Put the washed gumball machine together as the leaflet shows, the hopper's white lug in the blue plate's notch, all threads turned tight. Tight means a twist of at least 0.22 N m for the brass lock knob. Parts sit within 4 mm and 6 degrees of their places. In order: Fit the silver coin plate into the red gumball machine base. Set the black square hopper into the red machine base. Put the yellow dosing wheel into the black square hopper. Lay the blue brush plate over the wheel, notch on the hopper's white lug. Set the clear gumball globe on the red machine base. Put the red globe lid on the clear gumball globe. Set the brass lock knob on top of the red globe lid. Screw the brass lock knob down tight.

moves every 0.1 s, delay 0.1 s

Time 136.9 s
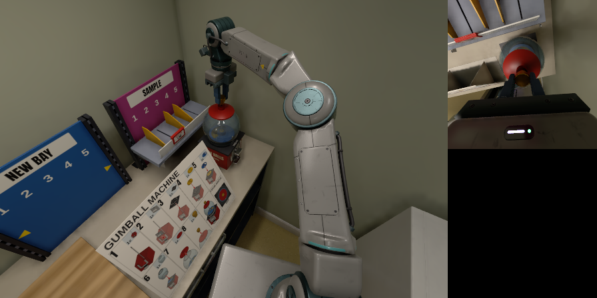C549 R497613409500600500565500576031e547565337 E515549

R500505500
R500503500
hold
hold
R500501500500521500500
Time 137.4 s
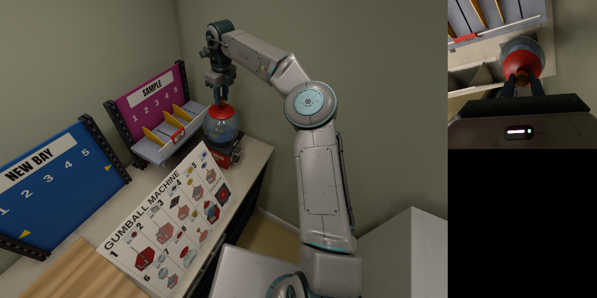C549 R497613409500600500565500576031e547566337 E515549

R500501500500542500500
R500501501500552501500
R501501501500553501500
R501501501500553501500
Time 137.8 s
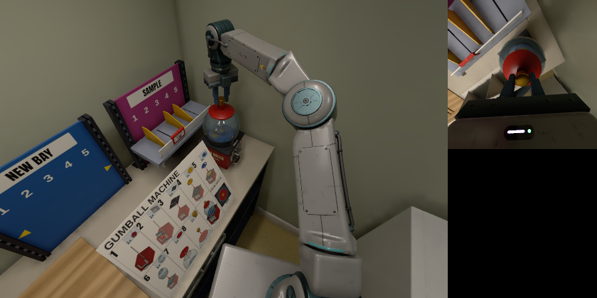C549 R497613409500600500595500530031e545564336 E515549

R501501501500553501500
R501501501500553500500
R501501501500553500500
R501501501500553501500
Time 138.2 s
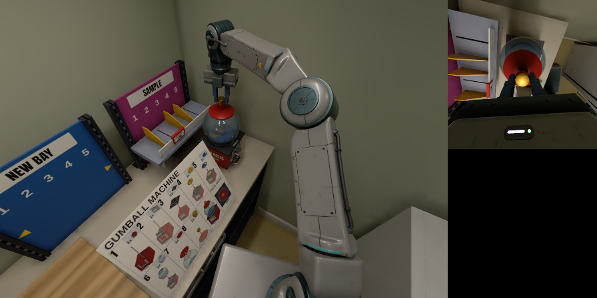C549 R497613409500600500590499456031e543561335 E515549

R501501501500553501500
R501501501500553501500
R501501500500553500500
R501501500500553500500e500499499
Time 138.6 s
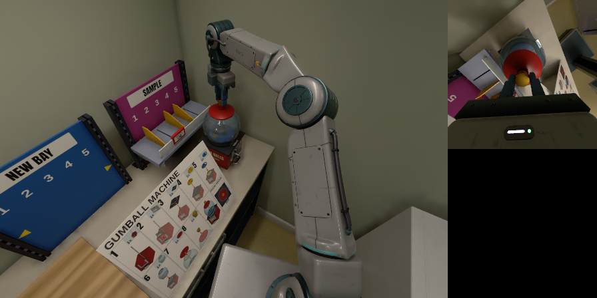C549 R497614409500600499536500407031e541560333 E515549

R502501500500553500500
R502501500500553500500
R502501500500550500500
R502501500500532500500
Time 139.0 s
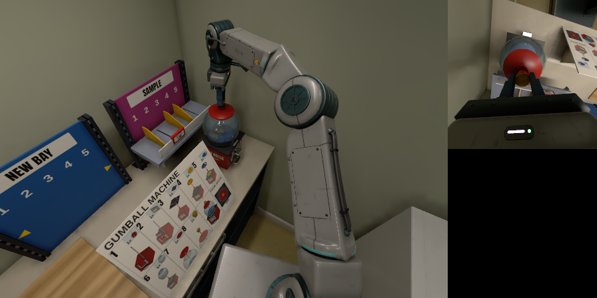C549 R497614409500600500462500407031e540559332 E515549

R502501500500513500500
hold
hold
R501500500500500500500
